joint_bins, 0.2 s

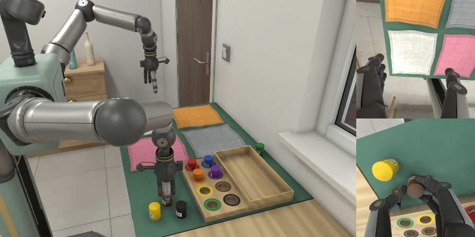R joints 112 48 -126 122 -66 3 79, 442 -248 48, 0 0 -100, 17 99 0, 33, tips 0 -26 145, 23 8 146, 0 24 146, -23 10 147. L joints -36 136 36 102 -71 32 -134, 520 355 227, 0 0 -100, 0 -100 0, 126, tips 0 76 145, 23 -74 147, 0 -74 147, -23 -74 147. Torso joints 676. Base. Camera 298 -966 721, 23 86 -46, 96 -27 -2

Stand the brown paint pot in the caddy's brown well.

129 128 128 128 127 129 128 36 128 128 128 128 128 128 128 128 128 128 128 128 128 128 128 128 128 128 128 255 128 128 128 128 128 128 128 128 128 128 128 128 128 128 128 128
